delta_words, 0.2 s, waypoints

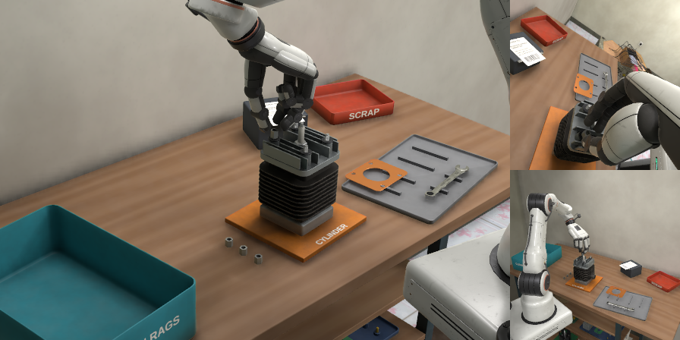R 51 680 1399, -2 100 1, 85 1 53, 14, tips 21 49 176, 33 84 178, 9 84 178, -14 57 93, -31 56 84. Base. Camera 904, 1 49 87, 100 -2 0

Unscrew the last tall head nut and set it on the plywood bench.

R down 2 away 1 tipnear 1 cw 27t500501500i500499500m500500500r500500501l500500500 B500500500
